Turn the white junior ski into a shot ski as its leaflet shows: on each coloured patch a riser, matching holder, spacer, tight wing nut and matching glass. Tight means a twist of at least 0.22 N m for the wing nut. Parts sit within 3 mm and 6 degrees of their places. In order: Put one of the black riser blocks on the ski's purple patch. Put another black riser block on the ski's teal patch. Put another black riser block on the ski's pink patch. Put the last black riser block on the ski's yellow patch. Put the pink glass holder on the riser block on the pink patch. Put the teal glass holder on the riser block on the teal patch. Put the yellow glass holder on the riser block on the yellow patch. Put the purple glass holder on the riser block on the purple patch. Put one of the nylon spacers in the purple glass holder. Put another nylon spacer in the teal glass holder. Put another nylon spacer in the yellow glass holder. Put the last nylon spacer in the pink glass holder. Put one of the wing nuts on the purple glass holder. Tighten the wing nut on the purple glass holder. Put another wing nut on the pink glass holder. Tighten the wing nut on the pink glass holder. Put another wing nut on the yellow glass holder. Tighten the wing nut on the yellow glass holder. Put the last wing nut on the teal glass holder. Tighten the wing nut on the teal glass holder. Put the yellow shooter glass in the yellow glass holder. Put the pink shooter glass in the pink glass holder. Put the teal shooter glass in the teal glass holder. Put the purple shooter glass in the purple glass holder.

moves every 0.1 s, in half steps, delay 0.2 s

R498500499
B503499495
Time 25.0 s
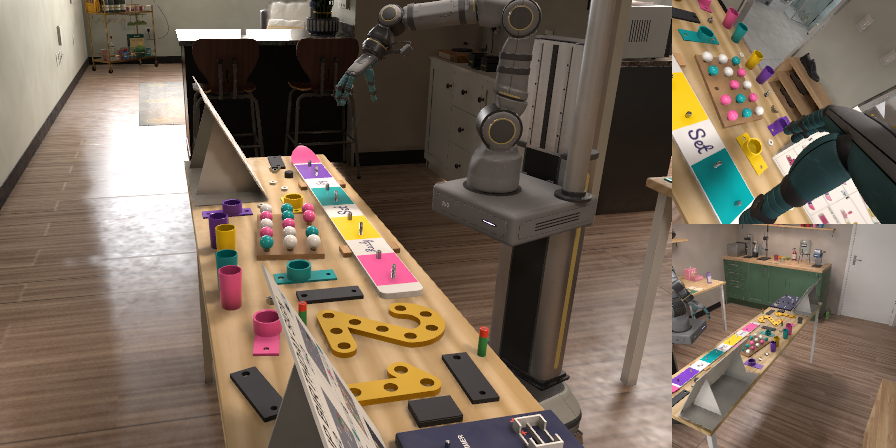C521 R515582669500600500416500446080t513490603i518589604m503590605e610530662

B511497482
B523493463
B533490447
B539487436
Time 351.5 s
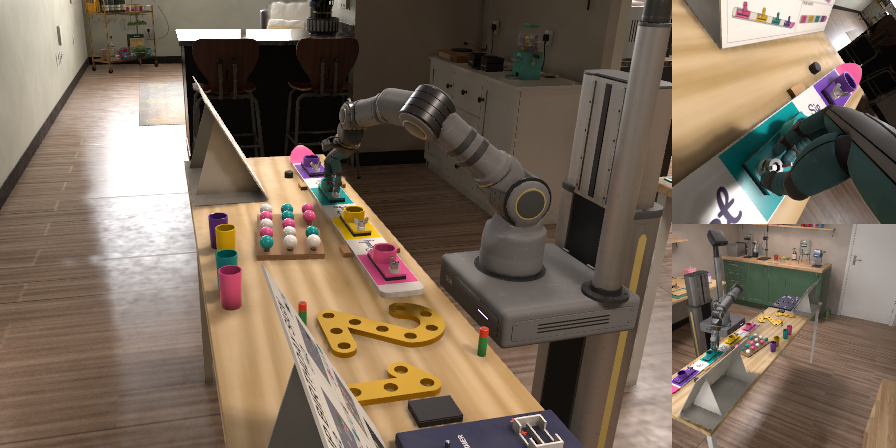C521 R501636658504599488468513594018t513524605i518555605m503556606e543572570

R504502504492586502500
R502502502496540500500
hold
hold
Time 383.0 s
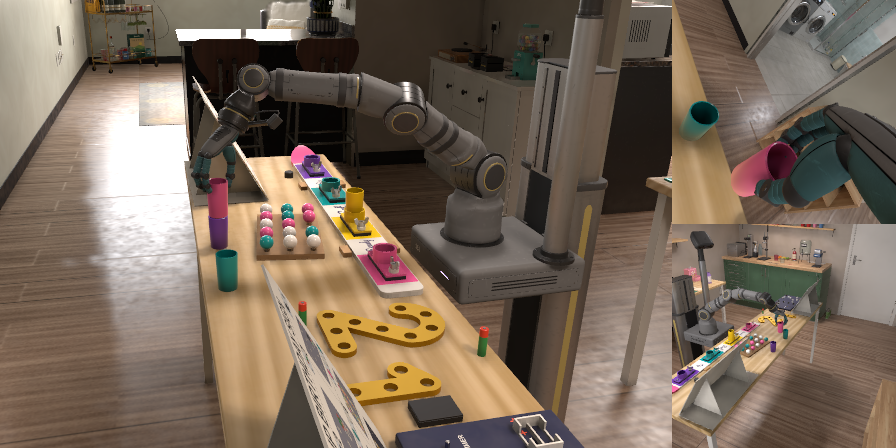C521 R442606565500600500428500431035t513515604i518563606m504563605e536572595

R586506498500456500500
R610508498500442500500
R628510497500432500500
R638510497500426498500
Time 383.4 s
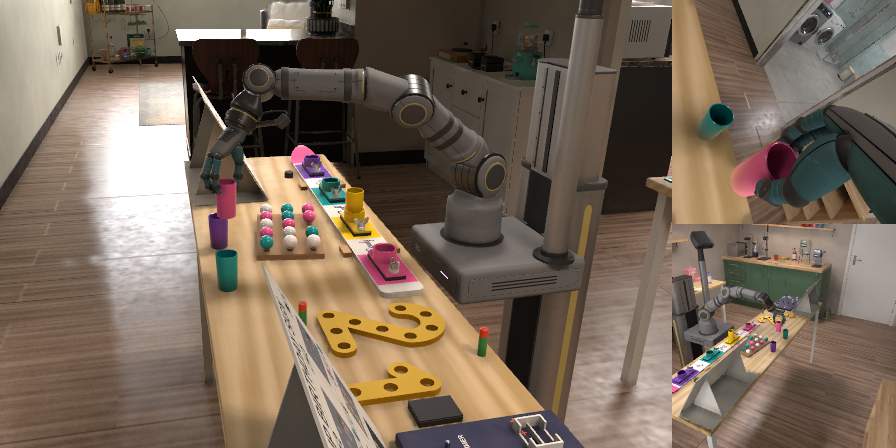C521 R448606565500600500436500423035t513515604i518563606m504563605e540567595

R644512497500424498500
R644512497500424498500
R644510499500424498500
R644510499500424498500
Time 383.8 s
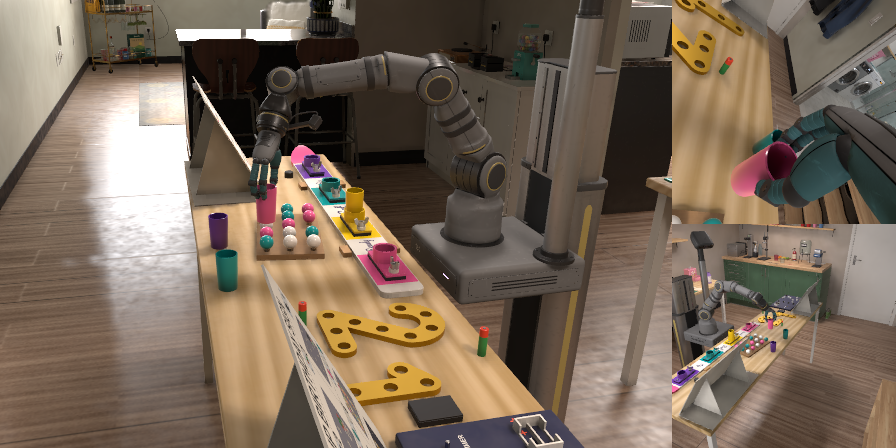C521 R470608564500600500470500405035t513515604i518563606m504563605e552557599

R644510499502424498500
R644512497502424498500
R642512497502424498500
R638516497500426498500
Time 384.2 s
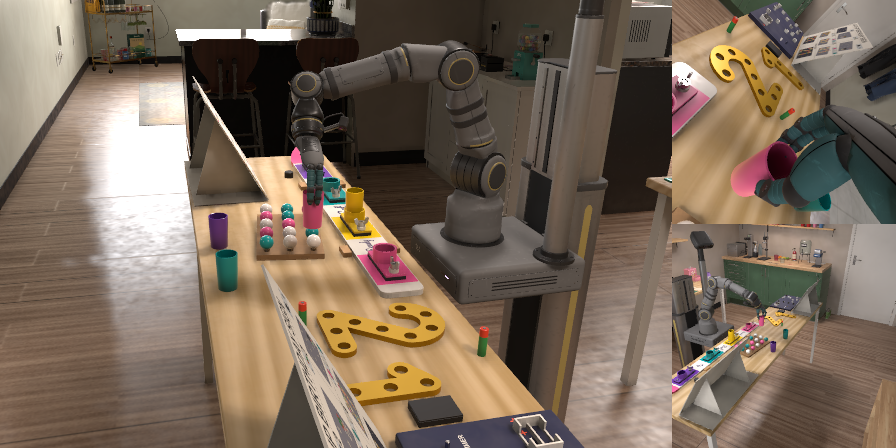C521 R493610563499600499512499401035t513515604i518563606m504563605e562551605

R630518499500430498500
R614522499500438498500
R584530500502452498500
R552534501502468498500
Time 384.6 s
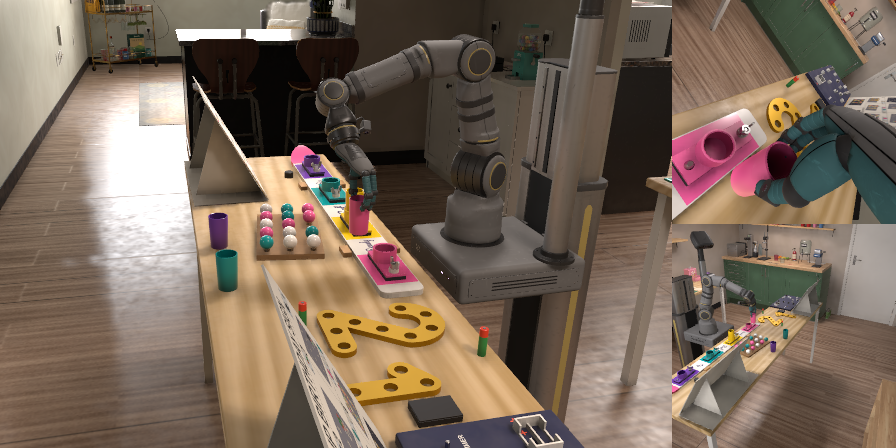C521 R516613562499600499551500414035t513515604i518563606m504563605e571548610

R524528499502482498500
R508516500
hold
hold
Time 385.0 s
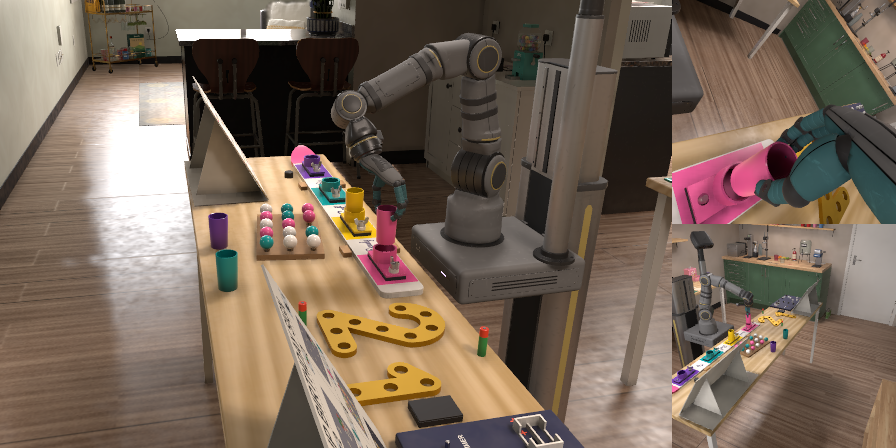C521 R527618562500600500569500427035t513515604i518563606m504563605e573547612

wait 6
R496502502
R494504502500500498500
R494506502
R496508500
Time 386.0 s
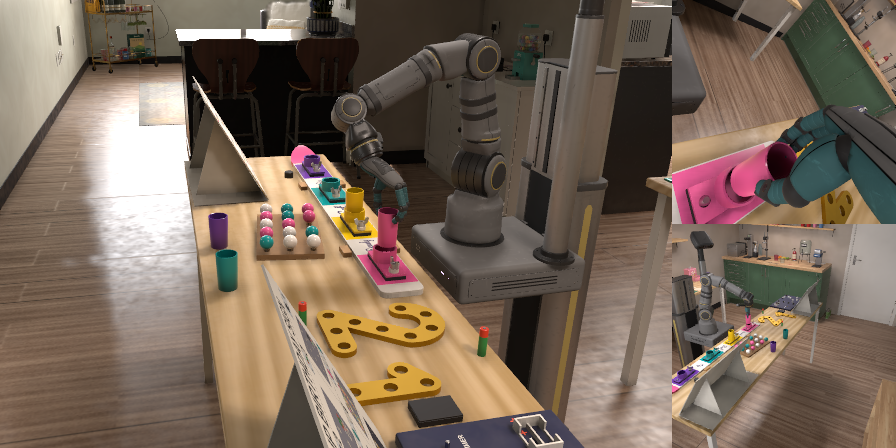C521 R528619562500600500570500428035t513515604i518563606m504563605e573547611

R498514500t502511498m499496499
R498522500
R498530502
R498532502
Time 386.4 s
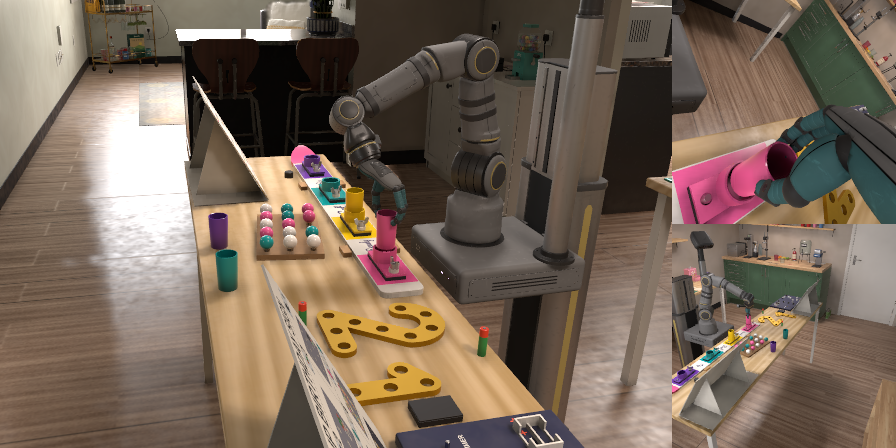C521 R527620562501600500570499428035t513515604i518563606m504563605e572547610

R498530502t500509499i500493499
R500524500t500508499i500494499m500497500
hold
Rt499508499
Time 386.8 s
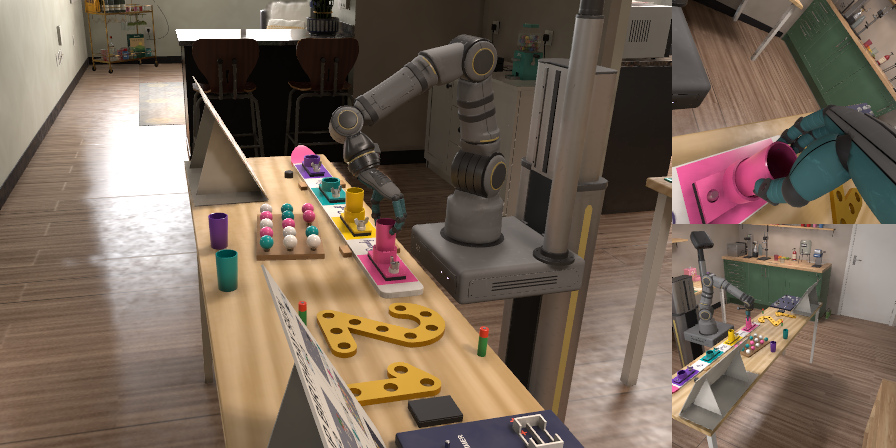C521 R527625562501600500570499428035t514515604i518563606m502563605e571548609

hold
hold
hold
hold
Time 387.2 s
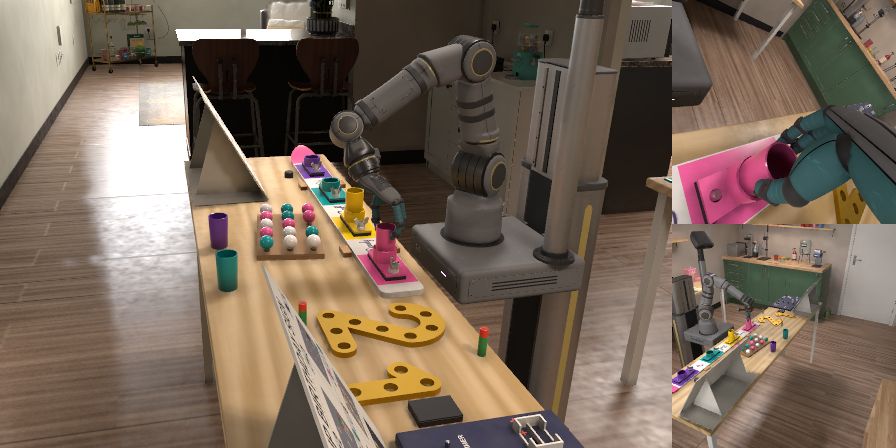C521 R527627562501600500570499428035t514515605i518563605m502563606e570548608

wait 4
R498500502500498500500t500505499i500497499m501498499
Rt500501500i500499500m500499500
R498500502500496500500t500499500i500501500m500501500
R498498500t500499500i500502500m500502500
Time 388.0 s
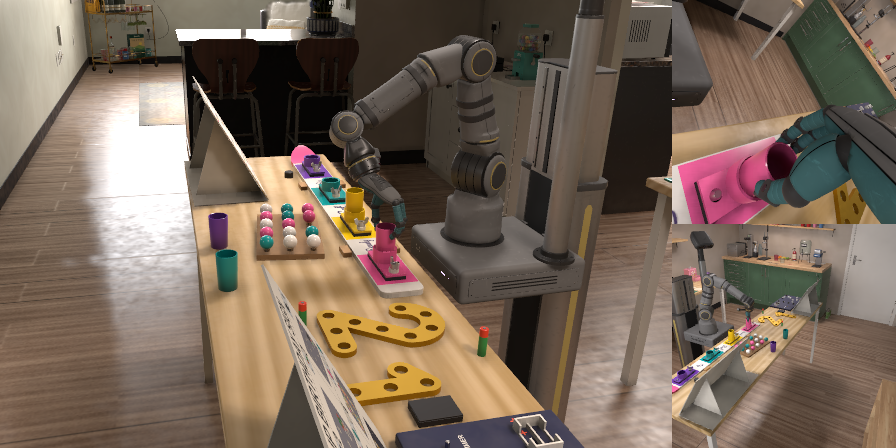C521 R527627562501600500570499429036t513514605i519563605m503563606e570548608

Rt500498500i500502500m500503500
R498492500t500497500i500503500m500503500
R498474500t500495500i500504500m500506500
R490454498500506500500t500498500i499502500m500503500
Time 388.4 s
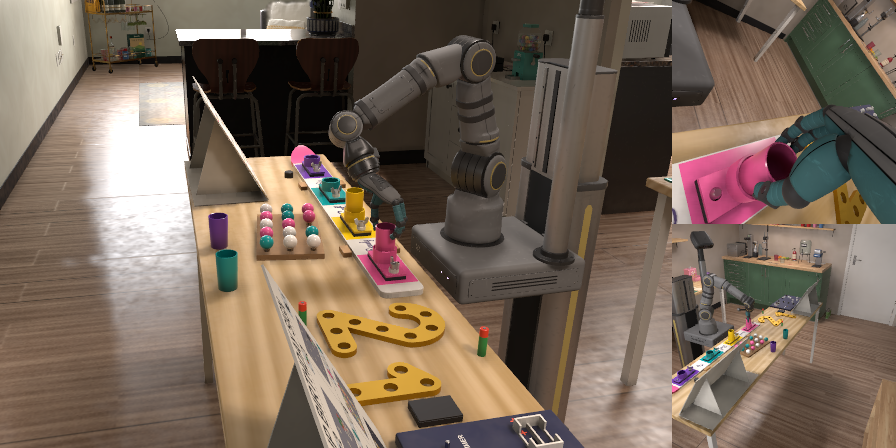C521 R527627562501600500571499430040t513513605i519565605m502565606e570548608

R458450489500526500500t499497500i499504500m501504500
R419460478500548500500
R387478467500566500500e465514465
R371490461500576500500e457518455
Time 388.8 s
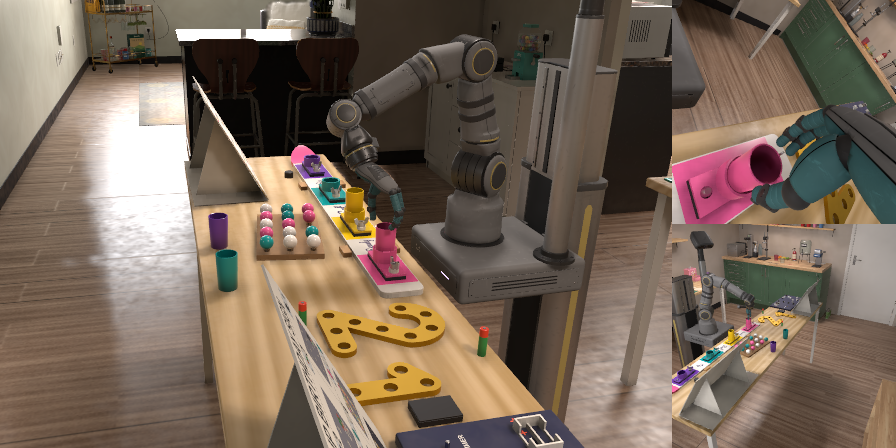C521 R524620561501600500566500425047t513509605i518569605m503570606e571548609

R365496459500580500500
R363498459500582502500
R361498459500582502500
R363500457498580502500
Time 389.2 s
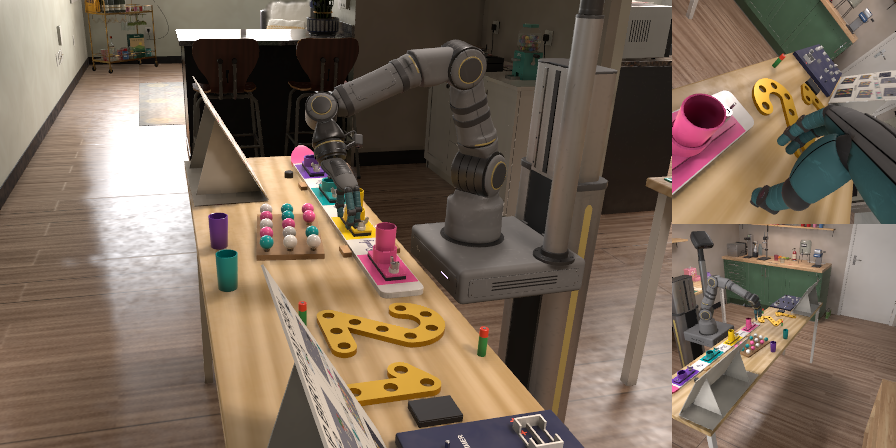C521 R503618555502600501530500405050t513508605i518571605m503571606e564550603

R361500457498580502500
R363502459498580504500
R363502459500582504500
R365504459500580504500e451562443
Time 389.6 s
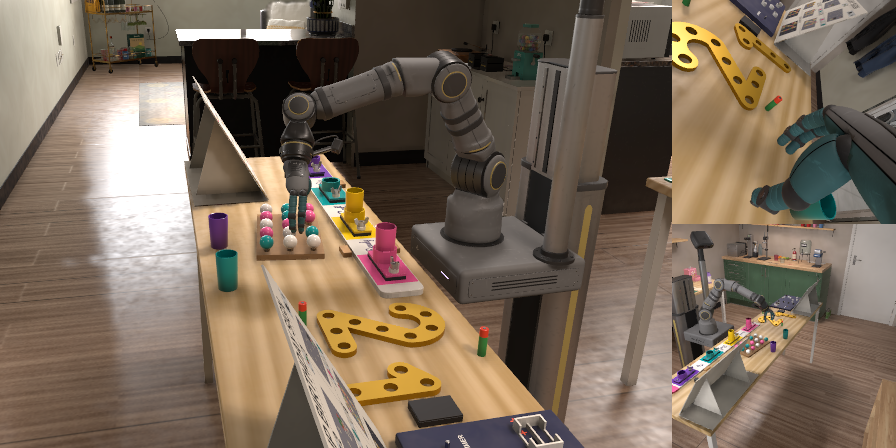C521 R481618548502600500486500401050t513508605i518571605m503571606e556556596

R373506461500576502500
R387512465500566502500
R415520472500552504500
R440526481498538504500
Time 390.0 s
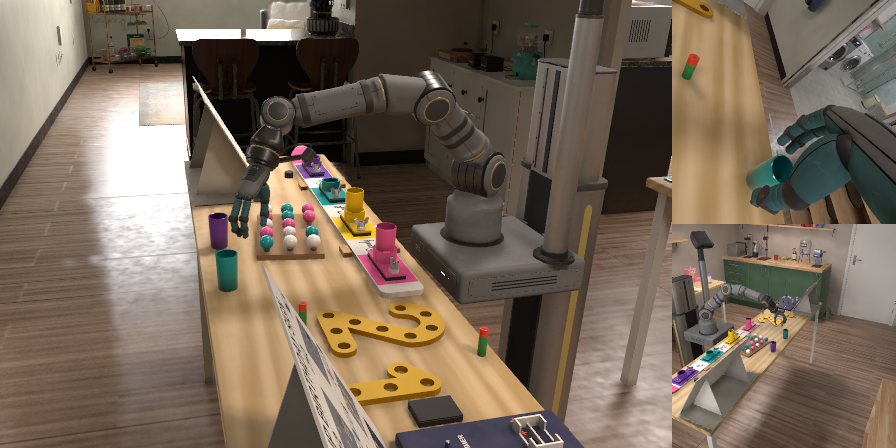C521 R460619542502600500445501416050t513508605i518571605m503571606e547565587

R468522491498524504500
R484512496
hold
hold
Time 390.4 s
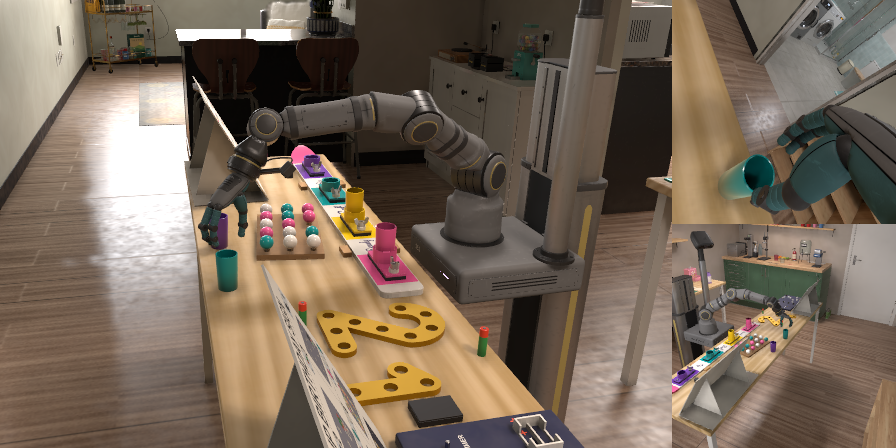C521 R450623539500600500429500430050t513508605i518571605m503571606e541574583

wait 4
R502500502
hold
hold
R500498502
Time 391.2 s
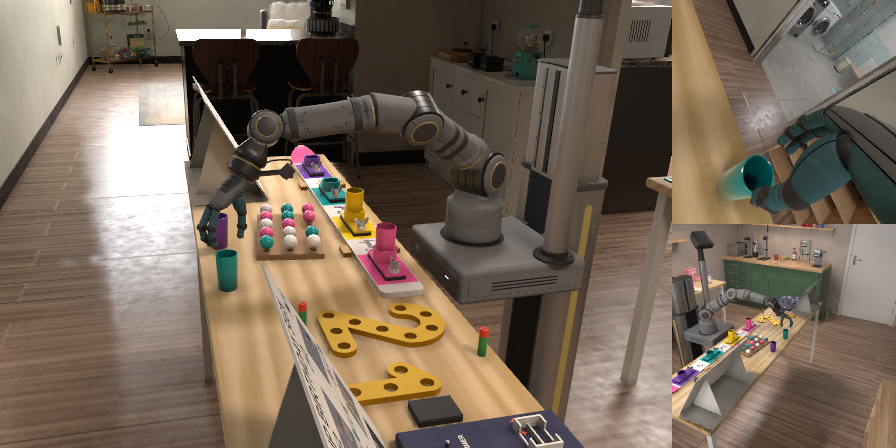C521 R450623539500600500428500430050t513508605i518571605m503571606e541574582

hold
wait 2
R500514502
R500530502
R500544502
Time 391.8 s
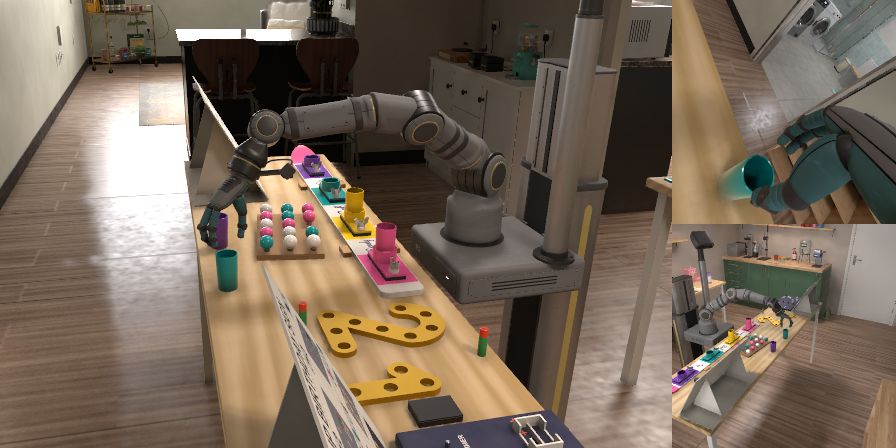C521 R450623539500600500428500430050t513508605i518571605m503571606e542574582

R500548502
R500542502
R498534502t500503500i500497500m500497500
R500522502t500505500i500495500m500495500
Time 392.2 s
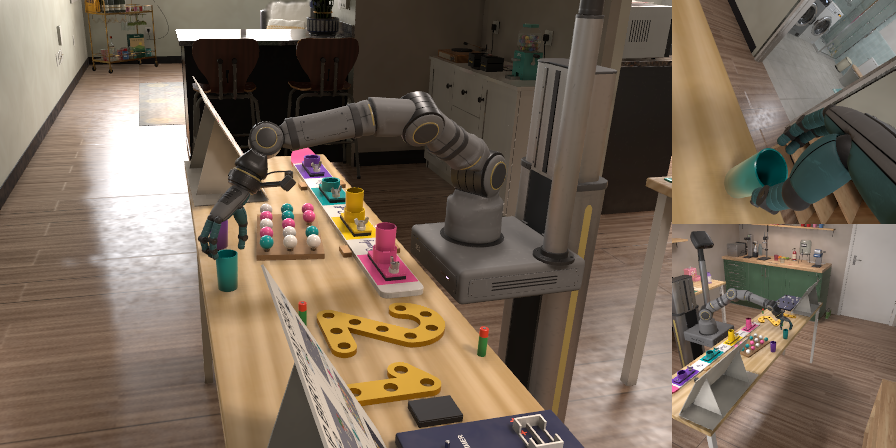C521 R450629539500600500428500430050t513508605i518571605m503571606e542575582

Rm500495500
R500504502t500505500i500495500m500494500
Rt500504500i500495500m500494500
Rt500504500i500495500m500494500
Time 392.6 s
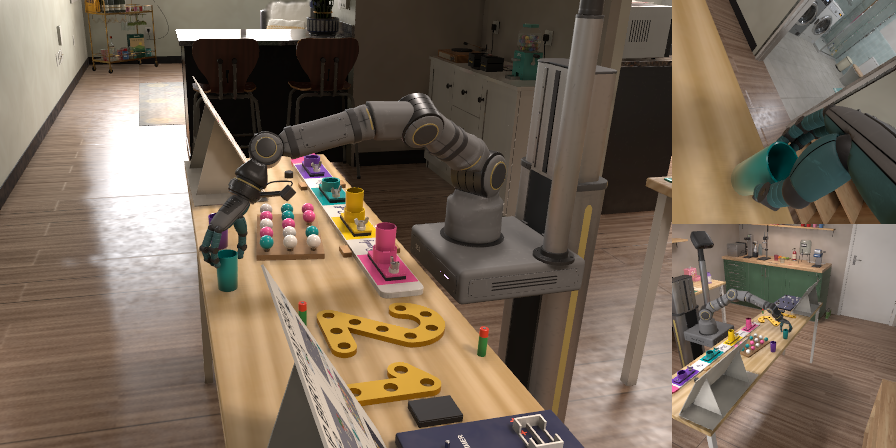C521 R450633539500600500428500430041t513512605i518566605m503566606e541575582

Rt500499500i500497500m500499500
Rt500504499m500499499
Rt501509498i500496499m500498498
R500486502t501513498i500494499m500496499
R500464504m500496499
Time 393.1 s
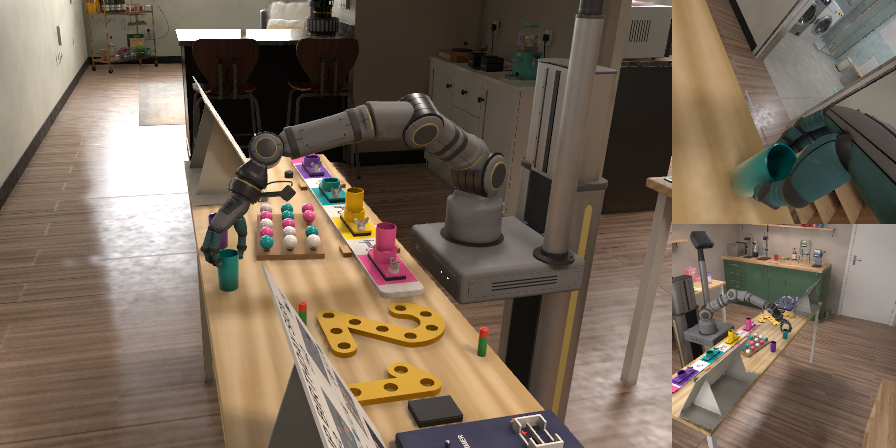C521 R450633539500600500428500430037t513512605i518563606m503563606e541575582

R500438516500502500500i500493498m500495499
R503418540500504500500t500509499i500494499
R506418570500506498500t500507499i499495499m500496499e523458525
R510434604500506500500e529448533
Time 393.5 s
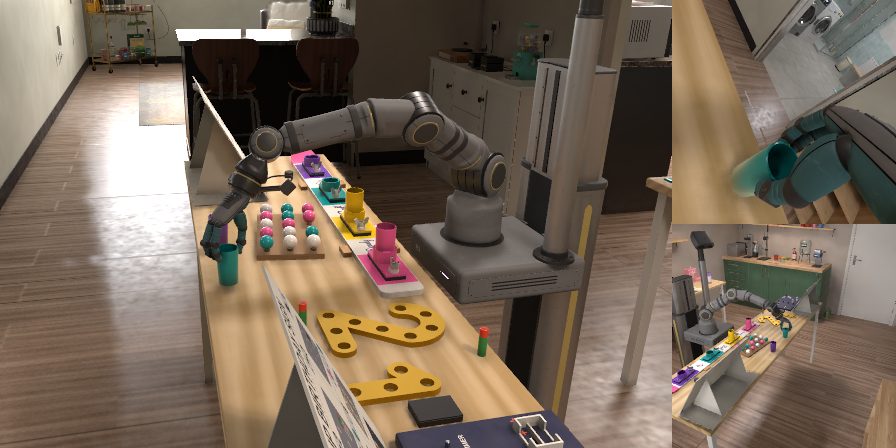C521 R450629539500600500428500430035t513515604i518563605m503563605e542574582

R515458624500506500500t500508499
R519478636500508500500t500509499i500494499
R525490639500508498500t500511498
R533494639500508498500t500512498i500493499m501496499
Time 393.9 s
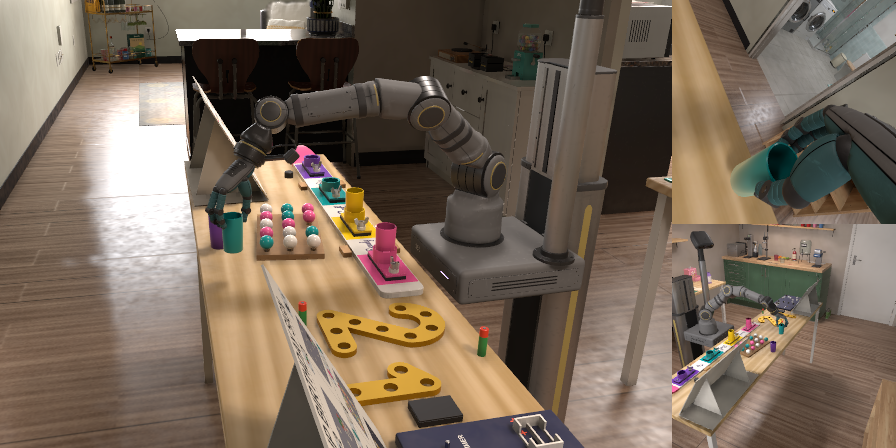C521 R452618553500600500426500433035t513514604i517563605m503562605e546567587

R539496637502506498500
R543496635502506500500
R545498633502506500500m500495499
R547498635500508498500
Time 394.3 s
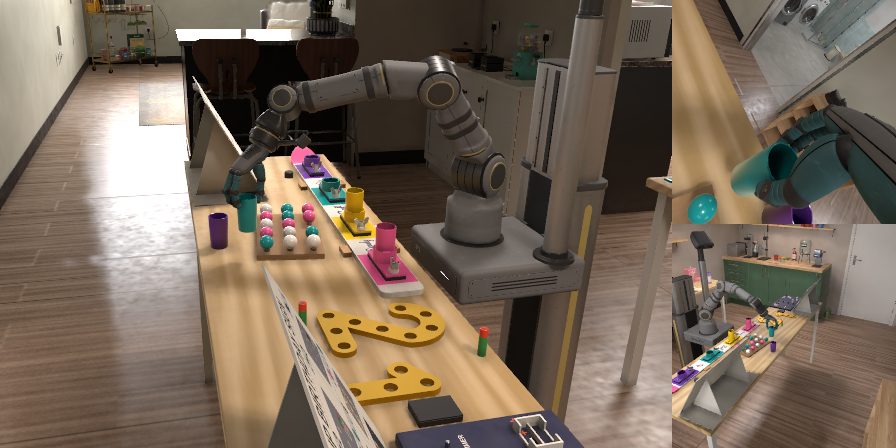C521 R457617575500600499423499436035t513515604i518562605m503562605e552558596

R551498633500508498500
R553498633
R553496631502506500500
R555496629500506498500
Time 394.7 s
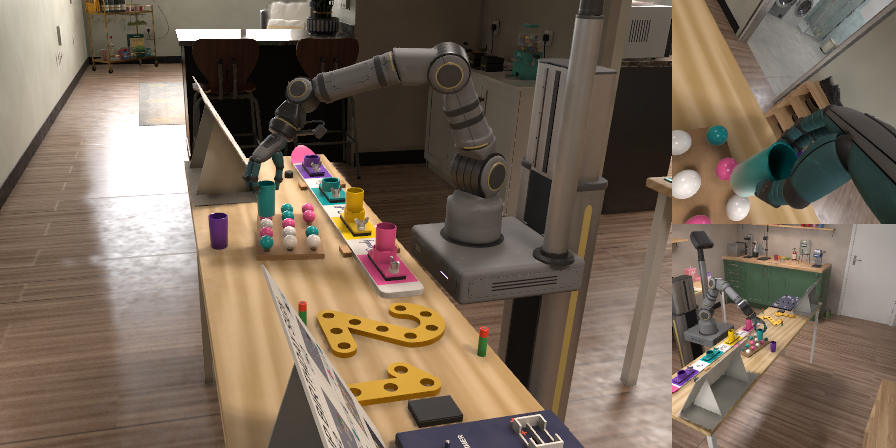C521 R465616597500600499421499439035t513515604i518562605m503562605e559552606

R555496629500508498500
R557498629500508498500
R557498631502508500500
R557498629502506500500t500510499i500494499m500496499
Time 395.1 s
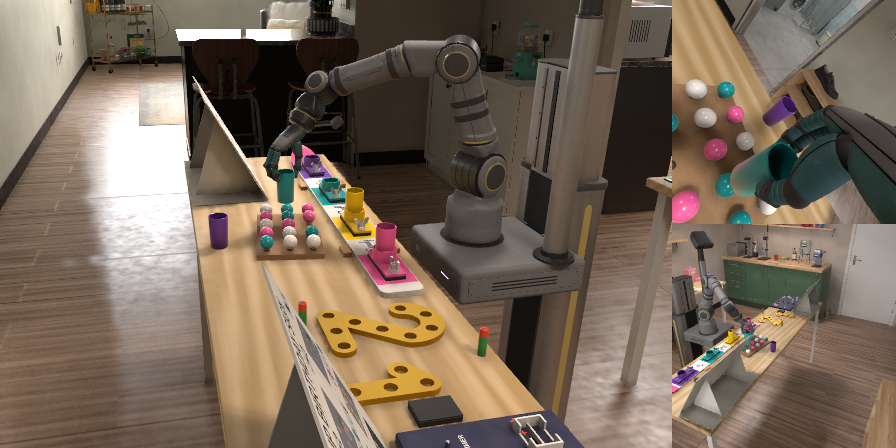C521 R474616618500600499418499442035t513515604i518562605m503562605e566549614

R557496629500506498500t500509499
R557498629500508498500t500508499i500495499e488502508
R555498629500508498500t501509499e476504505
R555500629
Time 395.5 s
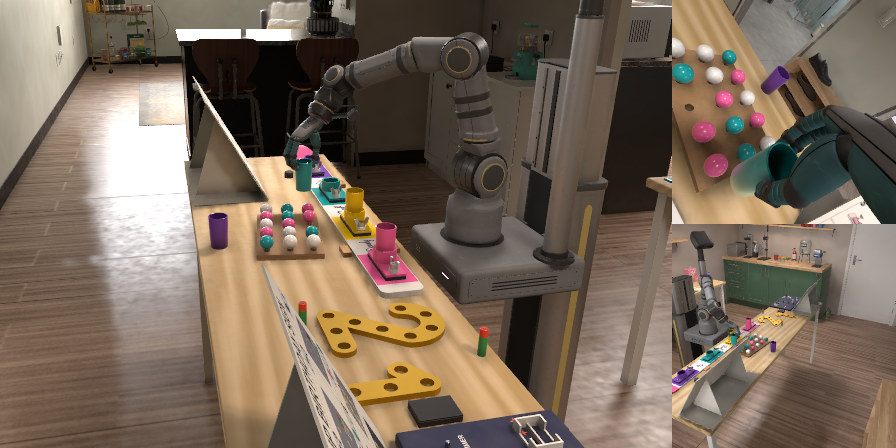C521 R483615639499600500416499446035t513514604i518562605m503562605e569548618

R553500623502506500500t500508499m501497499
R549504613502506500500
R540510591t500509499
R527520565500504498500t500508499
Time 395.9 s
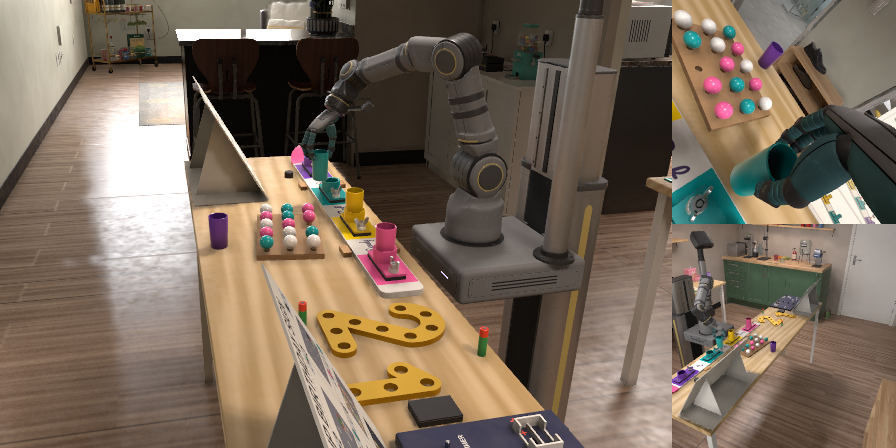C521 R493615659500600500414500449035t513514604i518562605m503562605e564549620

R517522538
R506518518
R502508506
hold
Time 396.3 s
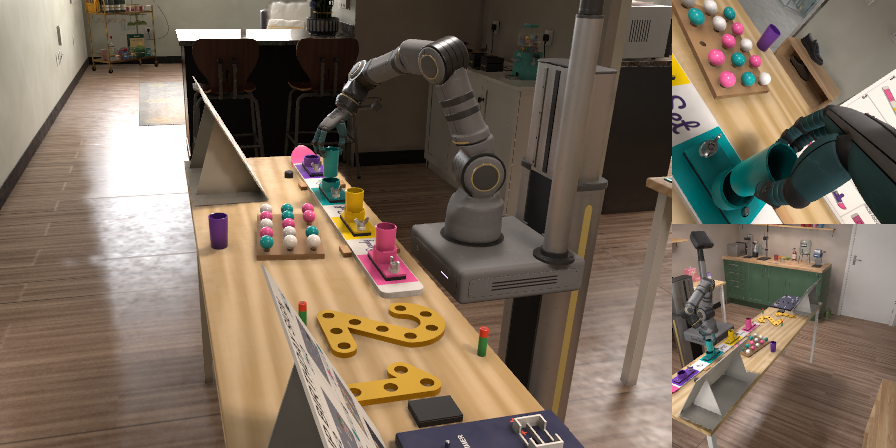C521 R499618672500600500413500451035t513514604i518562605m504562605e558551623

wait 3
Rt501509499
R498500498
hold
hold
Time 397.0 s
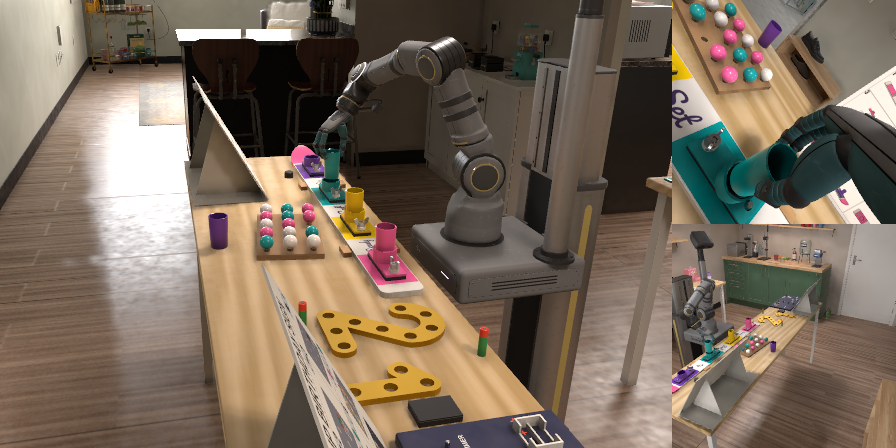C521 R499619673501600500413500451035t513514604i518562605m504562605e557551623

hold
R498504498502500500500
R496510498504500500500
R496518496
R498524498
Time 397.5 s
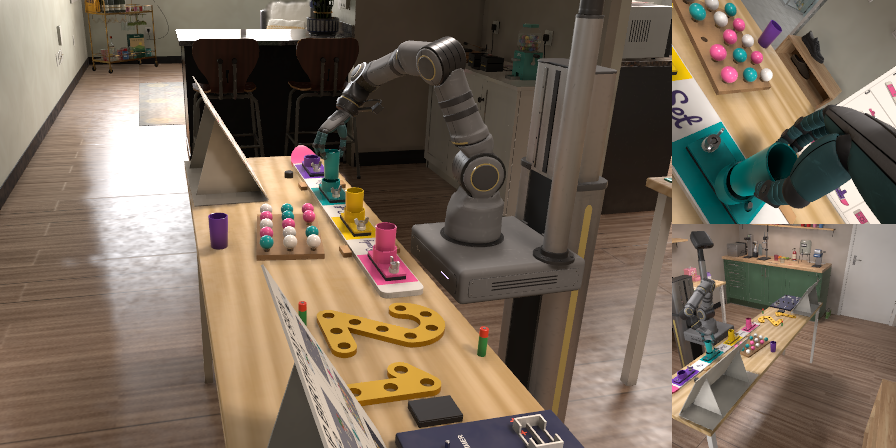C521 R499619673501600500413500451035t513514605i518562605m504562605e557551623

R498530500
R500534500
R500532500
R500524500
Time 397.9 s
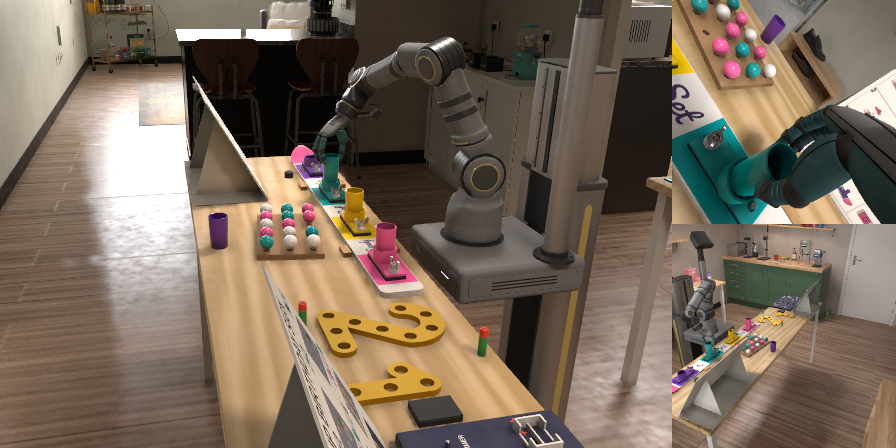C521 R499622672500600502413501451035t513514605i518562605m504562605e557552623

R500516500
hold
hold
Rt501510499
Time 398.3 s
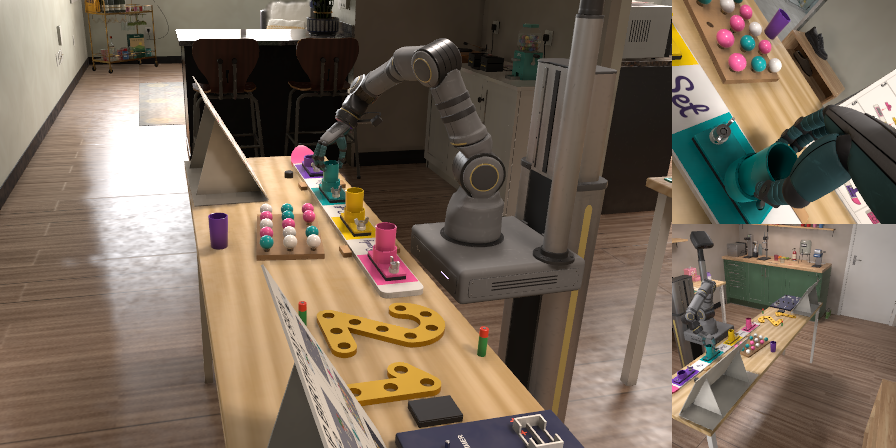C521 R499627672501600502413501451035t513514605i518562605m504562605e555553623

Rt501511498i499494499
Rt501512498m500496499
Rt501506500i500497500m500498500
R498500500500498500500t500499500i501500500m500499500
Ri500501500m500501500
R498500500500496500500t500498500i500502500m500502500
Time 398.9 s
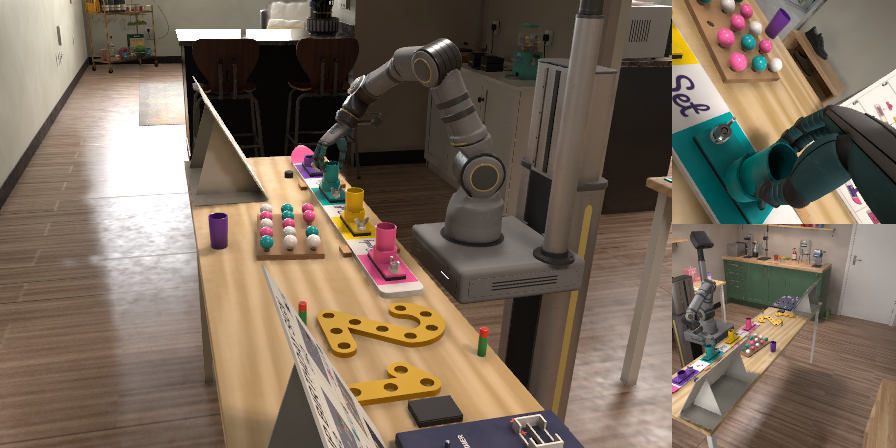C521 R499627672500600502413501451036t513514605i518563605m504562605e555553623

R498498500t500498500i500502500m500503500
R498496500t500497500i500503500m500503500
R498482498t500496500i500504500m500504500
R498462498t500498500m500504500
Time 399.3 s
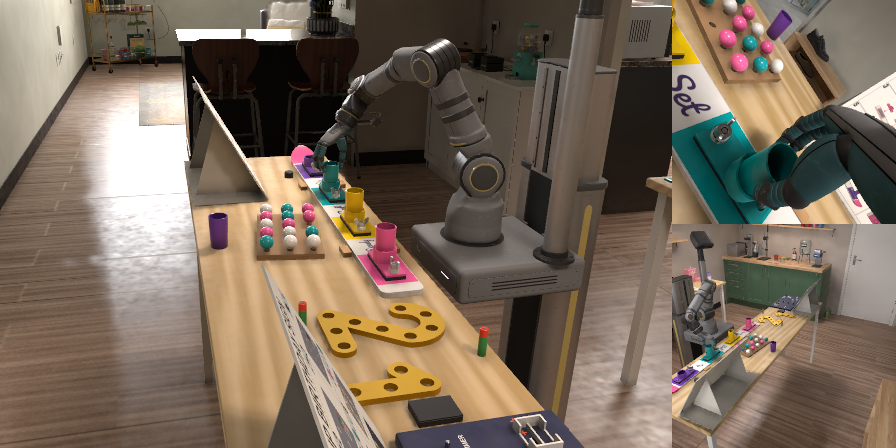C521 R499627672500600502414501450040t513511605i518564605m504565605e555553623

R486450478t500498500i500504500m500505500
R463454449m500503500e525488477
R442468417
R426482396
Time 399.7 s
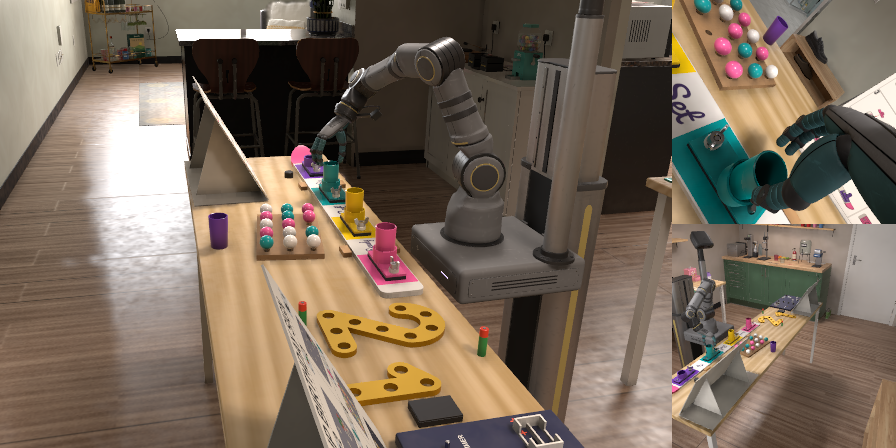C521 R498622671500600502414501450048t513509605i518569605m504569605e557552623

R419490386498502500500
R417496384
R417498384
R417500384
